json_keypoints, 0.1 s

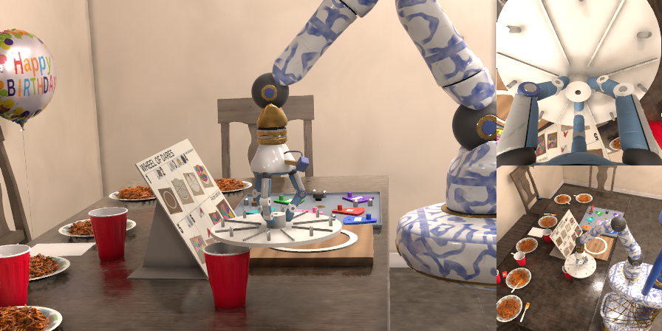R 470 40 930, 1 0 -100, 96 28 1, 32, tips 0 -25 146, 19 11 146, -21 12 146. Base. Camera 268 1607 1292, 16 -97 -16, -99 -15 -5
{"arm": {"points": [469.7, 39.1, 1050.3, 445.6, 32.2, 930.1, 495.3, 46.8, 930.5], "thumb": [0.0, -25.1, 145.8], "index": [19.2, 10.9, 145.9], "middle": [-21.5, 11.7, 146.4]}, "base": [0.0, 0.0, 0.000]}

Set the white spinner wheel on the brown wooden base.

{"arm": {"points": [470.8, -25.1, 1052.0, 453.8, -30.7, 931.9, 489.1, -20.3, 932.1], "thumb": [0.0, -5.5, 136.7], "index": [-1.4, -3.0, 133.8], "middle": [2.5, -4.2, 132.3]}, "base": [0.2, 0.2, 0.000]}
